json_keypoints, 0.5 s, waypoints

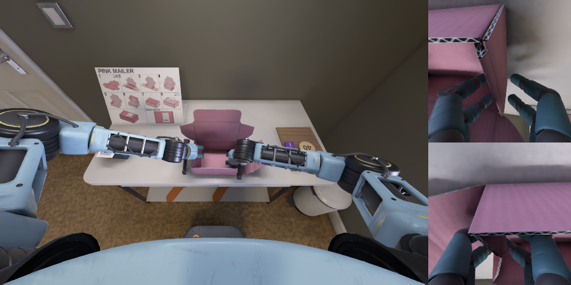R 446 -102 26, 35 -1 -94, 3 100 0, 0, tips 17 -3 128, 19 9 128, -19 6 128, -19 -6 128. L 475 92 54, 50 -18 -85, 12 98 -14, 31, tips 18 24 131, 19 -23 131, -19 -18 130, -19 21 130. Base. Head 0 55. Camera 123 1 636, 57 0 -82, 0 -100 0
{"right": {"points": [403.9, -100.5, 138.6, 445.4, -111.5, 26.1, 446.1, -91.5, 26.2], "thumb": [17.3, -3.3, 128.1], "index": [18.6, 9.4, 128.1], "middle": [-18.6, 6.3, 128.3], "ring": [-18.6, -6.2, 127.8]}, "left": {"points": [415.4, 114.2, 155.7, 478.4, 116.9, 50.5, 472.4, 67.2, 57.8], "thumb": [18.4, 23.6, 130.6], "index": [18.6, -23.2, 130.6], "middle": [-18.6, -18.5, 130.0], "ring": [-18.6, 21.3, 130.2]}, "base": [0.0, 0.0, 0.000], "head": [0.000, 0.962]}

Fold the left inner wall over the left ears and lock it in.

{"right": {"points": [405.3, -102.7, 132.3, 445.7, -114.3, 19.5, 446.4, -94.3, 19.5], "thumb": [18.7, 15.1, 116.2], "index": [18.6, -18.8, 108.9], "middle": [-18.6, -24.4, 106.6], "ring": [-18.6, 23.4, 107.1]}, "left": {"points": [395.7, 112.4, 142.6, 475.6, 108.9, 52.5, 473.6, 89.0, 53.8], "thumb": [18.4, 0.8, 121.6], "index": [18.6, 14.0, 111.7], "middle": [-18.6, 15.3, 111.9], "ring": [-18.6, -13.6, 112.1]}, "base": [-0.1, 0.1, 0.000], "head": [-0.003, 0.961]}
